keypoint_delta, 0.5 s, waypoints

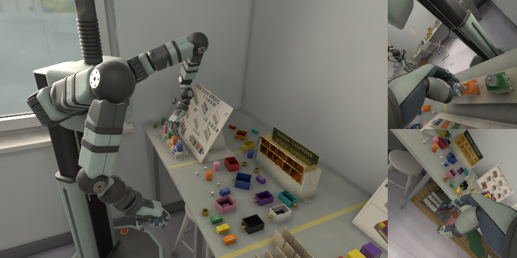R -112 608 548, -1 100 0, 93 1 38, 48, tips 13 9 105, 20 69 105, 6 70 105, -8 33 55. L -83 613 1157, 5 100 -4, 57 0 82, 12, tips 13 -27 104, 20 -52 105, 5 -51 104, -8 -36 47. Base. Camera 708, 1 46 89, 100 -2 0

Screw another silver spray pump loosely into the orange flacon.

R500500500496500498505500502t500500500i500499500m500500500r500500500 L500511499493500491506500510t502490497i498509497m500503499r500500500 B500500500
